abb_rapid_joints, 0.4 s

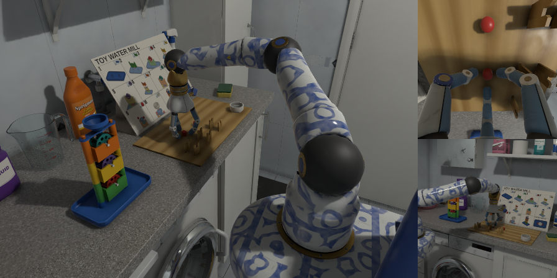R joints 65 69 72 77 114 -79 39, 544 -279 28, -1 -1 -100, -83 55 0, 39, tips 0 -28 146, 24 14 146, -24 14 146. Torso joints 573. Base. Camera 74 485 559, 37 -76 -54, -91 -42 -2
MoveAbsJ [65.4,69.4,71.9,77.1,114.2,-78.6,39.3], vmax, fine, tool0;
g_MoveTo 39.5;
Set_thumb [0.0,-28.1,146.4];
Set_index [23.6,13.7,146.2];
Set_middle [-24.2,13.6,146.2];
Set_torso [572.9];
Set_base [0.0,0.0,0.0];

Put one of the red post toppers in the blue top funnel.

MoveAbsJ [65.5,69.3,71.9,77.3,114.2,-78.5,39.3], vmax, fine, tool0;
g_MoveTo 27.2;
Set_thumb [0.0,-17.1,146.4];
Set_index [15.6,8.7,147.2];
Set_middle [-24.7,14.2,146.0];
Set_base [0.2,0.2,0.0];
